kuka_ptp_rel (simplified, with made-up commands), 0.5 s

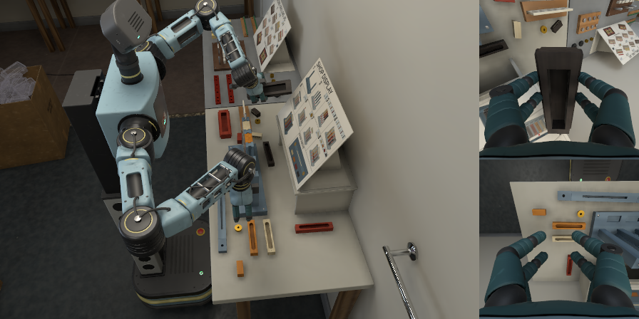R joints 83 87 -85 131 89 -89 -46, 352 -320 240, -1 0 -100, -1 100 0, 36, tips 19 -26 131, 19 26 131, -19 27 131, -19 -27 131. L joints 114 34 -118 115 74 -100 -21, 479 222 294, 34 57 -75, 2 79 61, 51, tips 18 33 130, 19 -34 131, -19 -34 131, -19 33 131. Torso joints 783. Base. Camera 325 -975 1180, 3 68 -73, 100 -9 -4

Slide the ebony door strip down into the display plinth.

R: PTP_REL {A1 -0.01, A2 0.04, A3 -0.01, A4 -0.01, A5 0.00, A6 0.02, A7 -0.05}
L: PTP_REL {A1 0.39, A2 -0.19, A3 -0.24, A4 0.16, A5 0.19, A6 0.14, A7 -0.23}
L: GRIP(36.3)
